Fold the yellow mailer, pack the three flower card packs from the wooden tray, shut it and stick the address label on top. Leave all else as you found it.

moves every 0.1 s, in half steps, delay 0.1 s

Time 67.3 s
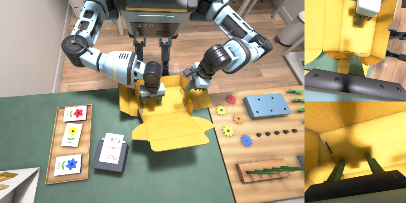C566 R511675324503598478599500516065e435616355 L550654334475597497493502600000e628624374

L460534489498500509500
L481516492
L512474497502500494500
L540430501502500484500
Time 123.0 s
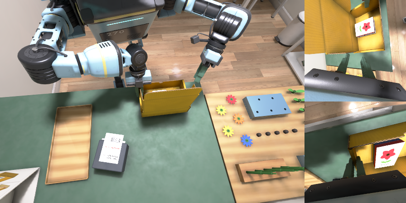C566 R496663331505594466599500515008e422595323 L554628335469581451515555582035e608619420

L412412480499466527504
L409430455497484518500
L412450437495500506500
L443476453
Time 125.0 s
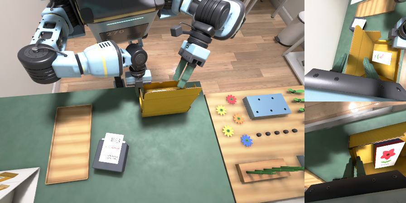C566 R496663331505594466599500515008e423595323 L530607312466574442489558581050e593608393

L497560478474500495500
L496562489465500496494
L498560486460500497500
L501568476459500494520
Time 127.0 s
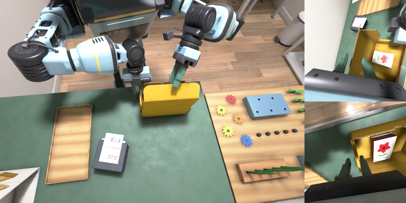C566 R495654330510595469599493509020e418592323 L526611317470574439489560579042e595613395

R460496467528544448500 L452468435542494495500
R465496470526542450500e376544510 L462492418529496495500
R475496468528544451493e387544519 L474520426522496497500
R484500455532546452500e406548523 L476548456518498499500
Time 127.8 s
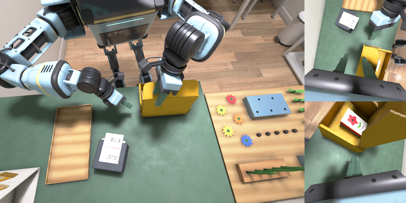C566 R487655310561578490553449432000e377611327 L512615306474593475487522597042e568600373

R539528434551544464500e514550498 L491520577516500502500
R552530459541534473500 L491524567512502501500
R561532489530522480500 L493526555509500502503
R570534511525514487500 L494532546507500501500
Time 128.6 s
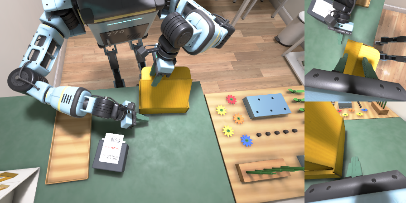C566 R506665300580560497513478403000e389627325 L509626330473595488486509599045e578608379

hold
hold
R483502522499512502500 L496516515496506499500
R468502541500520503500 L495530529492512501503
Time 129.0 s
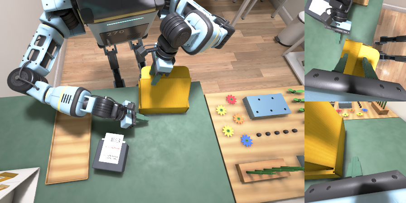C566 R506665300580560496512478403000e388627325 L508627332473595488487509599045e579609380

R476498534500516500500 L496538535490514500500
L498540532486512499500
L500546523481506498500
L500548513476502499500
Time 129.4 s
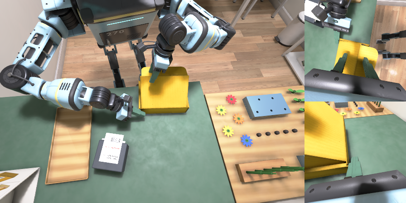C566 R502665306579560488503478403000e383625327 L508634339472594481496518598048e584615383

L500544503473500499500
R500502503 L501540496473500499500
L499536492473500499500
L499532489473500499497e514522521
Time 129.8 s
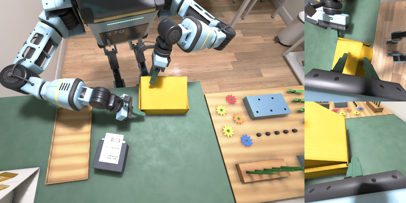C566 R501665305579560488503478403000e383625327 L508643341472590465496535594048e589621389

L499532489474500500500e514522521
L499534489477498500503
L500542490
L501534493
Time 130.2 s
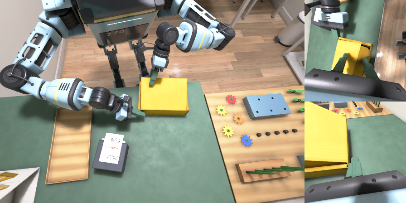C566 R501665305579560488502478402000e382625327 L508649341473584453496548587050e592625393

L500520497
hold
L499502494497500500500
hold
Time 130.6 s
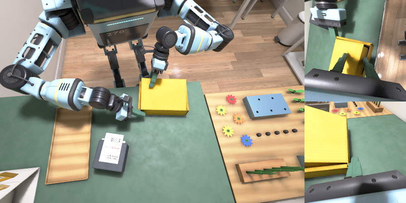C566 R501665305579560488503478402000e382625327 L508653341473583452496549587050e592628394

hold
hold
R500504487500504500500 L508510503509504502514
R488500473498506503500e494490501 L513520513520508500519
R447478477486498515500e467462507 L515528514523506500500
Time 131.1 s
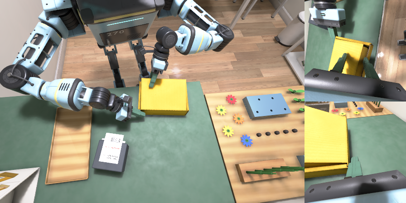C566 R501665305579560488502478402000e382625327 L508654342472584454498547588055e593629395

R410454496472484526510e441442517 L509530512517504501500
R413448531463466537508e449436516 L504530508513502500500
R436452559460452545513 L502528504
R459458582461442551500 L502526501
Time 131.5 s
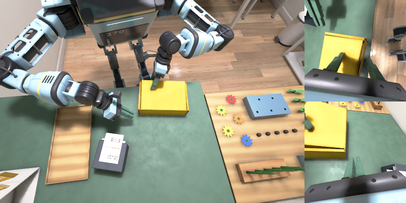C566 R487658304569570484516463409009e373615329 L510659345470589466501536593069e594630397

R472460592461438553510 L502522501
R477460598460434555500e549426485 Le500504503
R479464590465438551500e558426487 L502510501
R484478556479460534500
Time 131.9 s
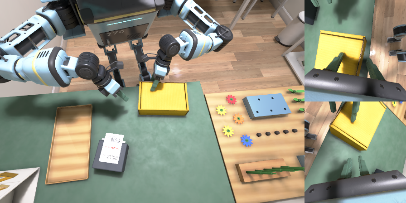C566 R480649323545588485566456440020e378602328 L510663345470589466501536593069e594632397

R494492521492484514500
hold
hold
hold
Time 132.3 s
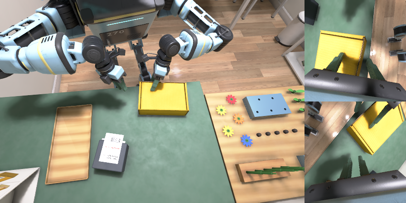C566 R478646330534592483582462457020e383595327 L510663345470589466501536593069e594632398

hold
hold
R503500500
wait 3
R453490499499478507513 L503462500
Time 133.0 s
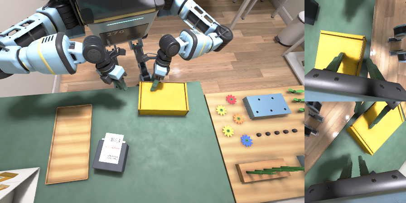C566 R478646330534593483582462457020e383595327 L510663345470589466501536593069e594632398

R403478498501458516527 L503422490500498497494
R380470498499450517500 L498424443484496495500
R380470498501448518524e410502551 L498460395471494492491
R382472495501450518500e417504555 L503482366465494490500
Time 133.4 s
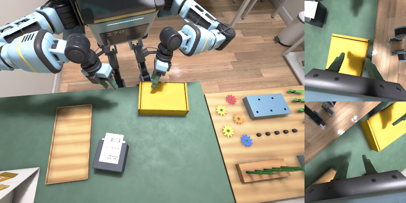C566 R462642330529595490593469478047e369597333 L510651340472588462500540592063e592626394

R391474494499454517500e430508552 L505484357463494489495
R430484499501470511500e457506533 L505484357463494489500
R472494501501488506500 L505484357460492489495
L505484357460492489500
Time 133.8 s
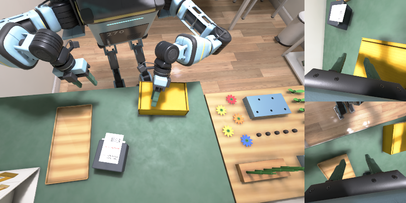C566 R441637329520598497598480508059e355598343 L511648311481577440501562579054e584625385

R501500498 L503484358460494489495
L502482357460494489500
L503484368463494489500e439500461
L502490418476496494500
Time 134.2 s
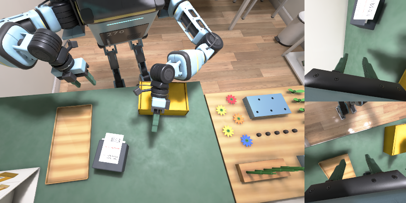C566 R440637329519598498598481509059e355597343 L511645281490559420503581559044e573626377

L500494470490498497500
hold
hold
hold
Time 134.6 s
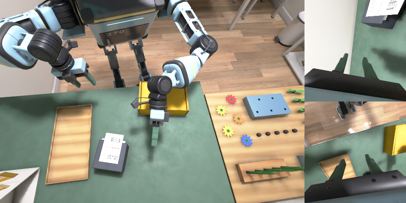C566 R441637329519598498598481508059e355597343 L511643270493550414504586550044e568626374

L501502498
hold
R498500499
hold
hold
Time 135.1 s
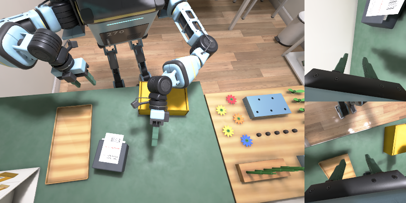C566 R440637329519598498598481508059e355597343 L512643270493550414504587550044e568626374

hold
B497498499
B488492498
B476484495
B465477493
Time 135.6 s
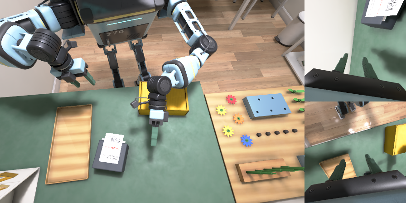C566 R439637330519598498598481508059e353598345 L510644271493550414504586550044e566626375

B457472491
B453469491
R499500502 B455470491
B460474492
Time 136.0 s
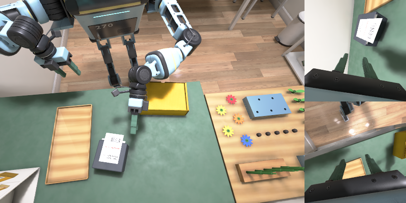C566 R419637344519598497598481506059e334598360 L489643283491550414506587550044e548626385

B468480494
L504502498 B480487496
hold
hold
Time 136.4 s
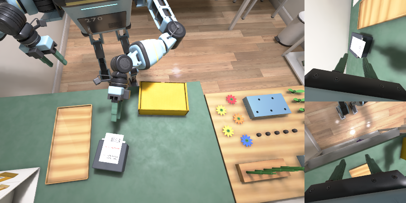C566 R403636355519598496598481504059e319598373 L472643293490550414507587549044e534626394

hold
hold
hold
hold
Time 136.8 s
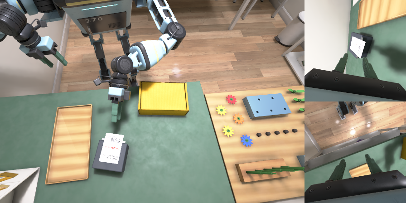C566 R404637354519598497598481504059e319598372 L473644292489550414506586550044e534626393

hold
hold
hold
L496544492
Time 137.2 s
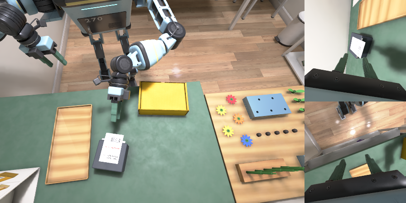C566 R404637354519598497598481504059e319598373 L473643292489550414507586550044e534626393

L493586479
L491584465
L491546455499502502500
L491518455
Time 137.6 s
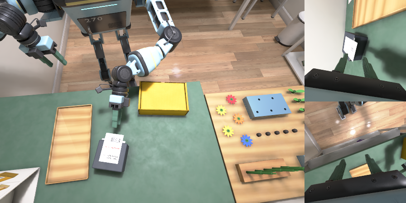C566 R404637355519598497598481504059e319598373 L471656288489550414507586550044e529632393

L493506457
L495498458
L495500464
L498498480
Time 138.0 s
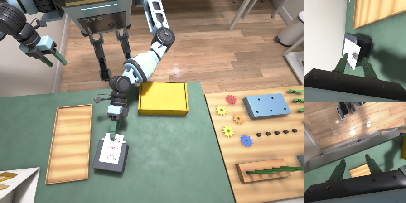C566 R404637355519598497598481504059e319598373 L470658279488550414506587549044e521631390

L499498494500500500478
L502494501
L502490504500500500466
L501486508
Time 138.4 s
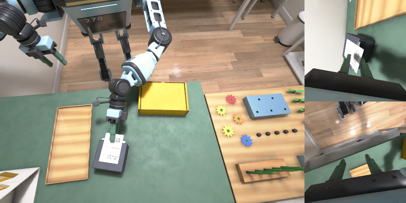C566 R404637355519598497598481504059e319598373 L470658276488550414506587549022e518630389

L501488508
hold
L500496503
hold
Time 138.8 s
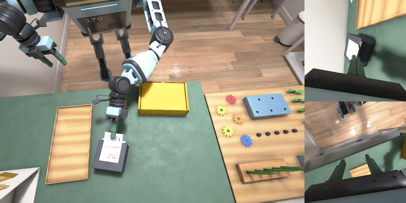C566 R404637355519598497598481504059e319598373 L470656278488550414506587549000e520629389

hold
hold
hold
L500474497
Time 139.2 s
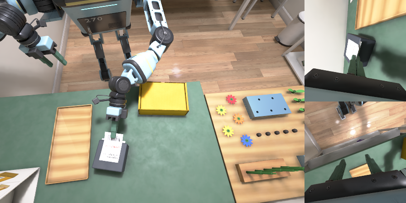C566 R404637354519598497598481504059e319598373 L470656278488550414506587550000e520630389

L499458494
L498450493
L498448496
L500440503
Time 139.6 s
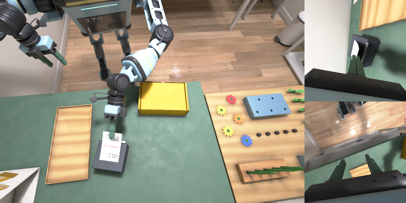C566 R404637355519598497598481504059e319598373 L470649277488550414506587549000e519626388

L506436512
L523446533500498500500
L543466556500496500500
L565486576500494500500
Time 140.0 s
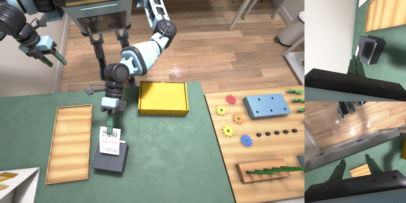C566 R404637355519598497598481504059e319598373 L471636280489550414506587549000e524620389

L577502590500494500500
L581508595500494500500
L582510596500494500500
L583510595501494498500
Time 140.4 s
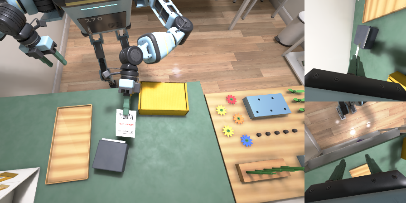C566 R404637355519598497598481504059e319598373 L486635297492550413504587549000e544622399

L583512595501494498500e584500581
L581510595502494501500
L581510595502494501500
L581510595500494500500
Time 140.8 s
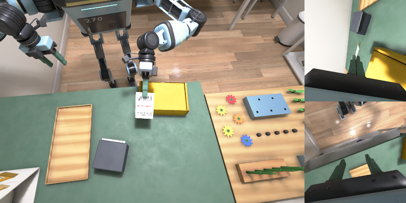C566 R404637355519598497598481504059e319598373 L504636318496550413502587550000e563624416

L575512589500494500500
L548508555
L518504519
L500502500
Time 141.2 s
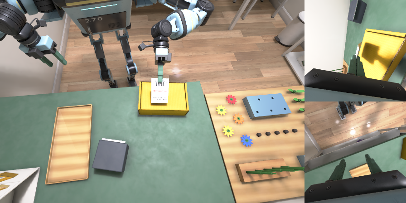C566 R404637355519598497598481504059e319598373 L519638335499549413500587549000e574624435

hold
hold
hold
hold
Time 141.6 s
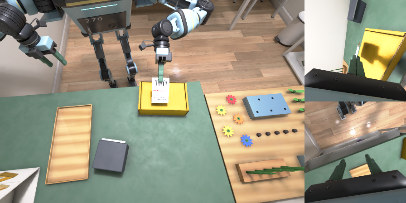C566 R404637355519598497598481504059e319598373 L519638335499550413500587550000e574624436

hold
hold
hold
L499520502
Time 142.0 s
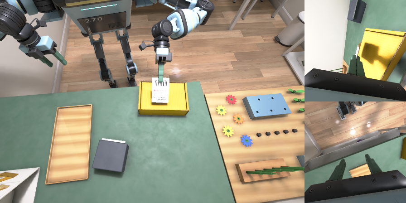C566 R404637355519598497598481504059e319598373 L519638335499550413500587550000e574624436

L499538502
L499542507
L502534514
L501530518
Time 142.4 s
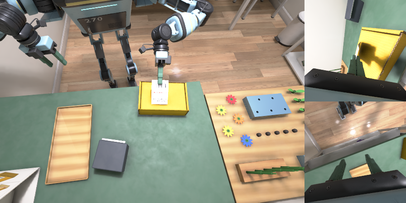C566 R404637355519598497598481504059e319598373 L519644335499550413500587550000e574627437

L499530517e505504516
L499530514500502500500
L500530510
L499532507
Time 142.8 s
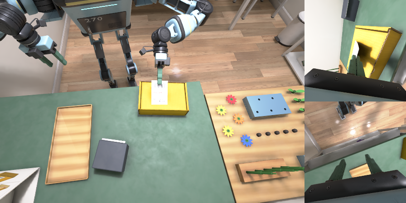C566 R404637355519598497598481504059e319598373 L519650339499550413500587550000e575628440

L499526504
L500516503
L502504501500500500510
L500498500500500500509
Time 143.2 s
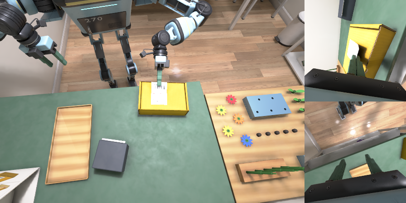C566 R404637355519598497598481504059e319598373 L519656340499550413501587550000e575631442

L500494497500500500515
L498492496
L500490500
L500482523
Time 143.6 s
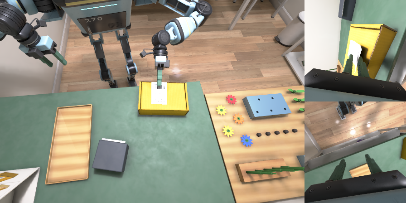C566 R404637355519598497598481504059e319598373 L519655340499550413501587550016e575631442

L501472541504500501491
L500470526519506505500
L501472496534514509500
L501482463539518512495
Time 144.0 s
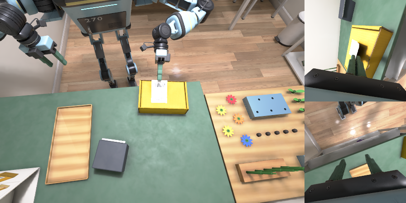C566 R404637355519598497598481504059e319598373 L519650345497555416500584555004e577626444

L500500432539516515500
L498518408536516515500
L497530396529514515500
L499536403523510513500e449502415
